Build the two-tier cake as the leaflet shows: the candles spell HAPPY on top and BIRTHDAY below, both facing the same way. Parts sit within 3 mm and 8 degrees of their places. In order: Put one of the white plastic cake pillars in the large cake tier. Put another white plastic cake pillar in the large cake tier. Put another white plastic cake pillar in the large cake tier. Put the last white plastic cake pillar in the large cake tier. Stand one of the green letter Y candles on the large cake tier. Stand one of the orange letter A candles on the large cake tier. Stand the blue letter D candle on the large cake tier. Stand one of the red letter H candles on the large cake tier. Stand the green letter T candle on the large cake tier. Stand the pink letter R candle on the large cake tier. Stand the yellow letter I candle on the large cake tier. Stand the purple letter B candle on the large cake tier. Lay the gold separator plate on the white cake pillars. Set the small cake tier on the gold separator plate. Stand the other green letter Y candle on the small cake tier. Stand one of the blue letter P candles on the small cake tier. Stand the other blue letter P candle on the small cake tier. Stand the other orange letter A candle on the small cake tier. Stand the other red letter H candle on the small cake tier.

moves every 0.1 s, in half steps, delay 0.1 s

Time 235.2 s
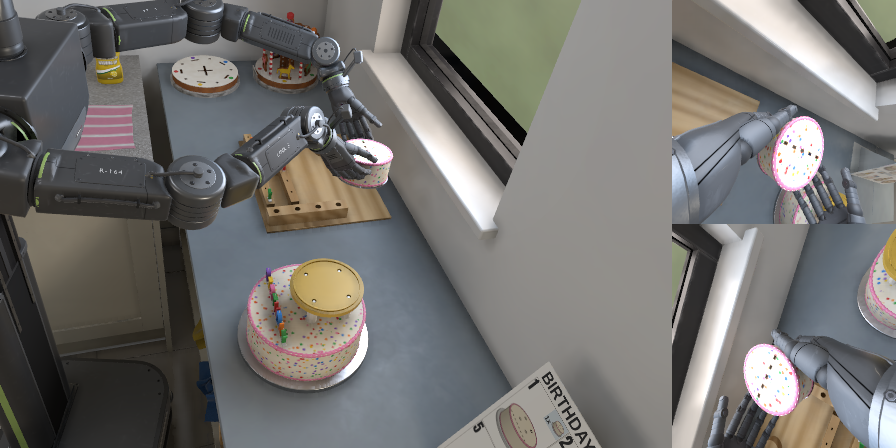C543 R533693520542528587543578454016t558574572i526599598m505606603r484600599l464584585e458663433 L535693535513527405445422471016t558426573i526401598m505395604r483401599l463415585e440652575

B496491492
B496492492
L496494491 B496493493
Rm500487506r501499500 Lm500513505 B496494494
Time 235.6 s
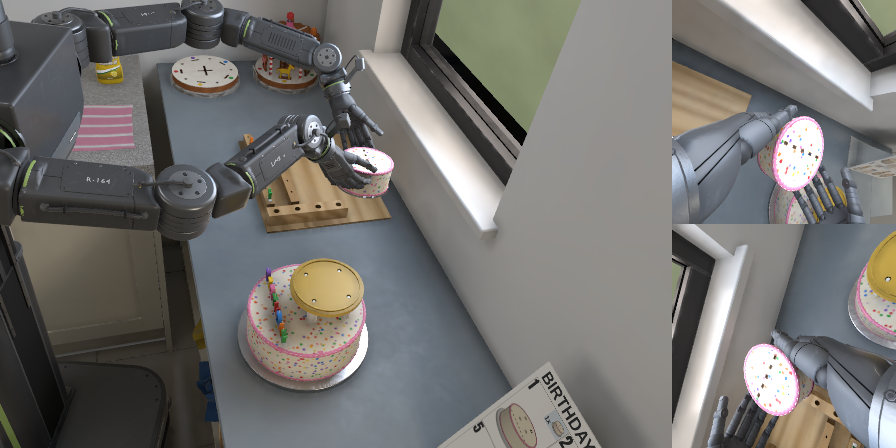C543 R533693512544528586542578453016t558574572i526599598m505606603r484600599l464584585e455663428 L535693527510527404444422472016t558426573i526401598m505395604r483401599l463415585e441653570

B497495495
B498496496
Rr500499500 B499497497
hold
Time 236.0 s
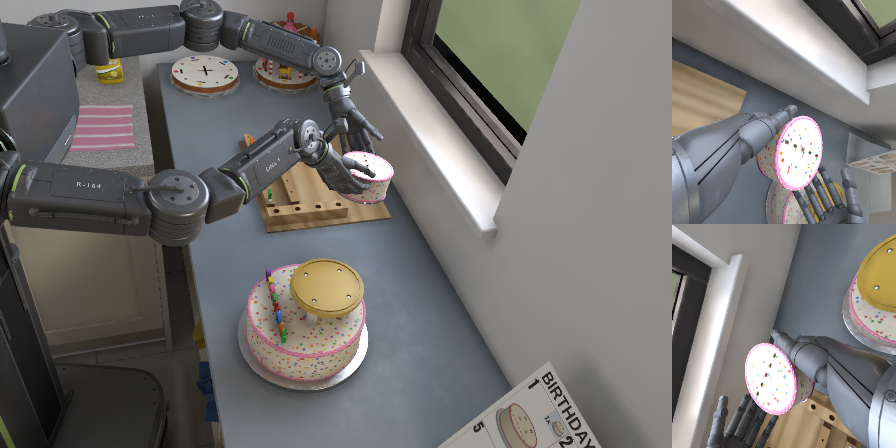C543 R532693508545528585542578453016t558574572i526599598m504606604r484599599l464584585e454663425 L534693523509527404444422473016t558426573i526401598m504395604r483401599l463415585e441653567

hold
Rm501486505 B499499498
Lm501513505 B498497496
B497495495
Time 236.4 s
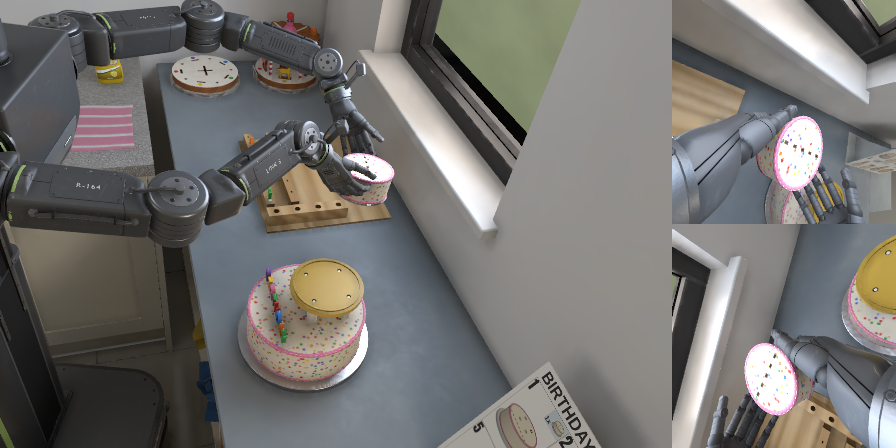C543 R532694507545528585541578452016t558574572i526599598m504606604r484599599l464584585e453663423 L535694522509527404444422473016t558426573i526401598m504394603r483401599l463415585e441653566

Rm501486505r500501500 Lm501513505 B497493494
B497492493
B496492492
B496492492
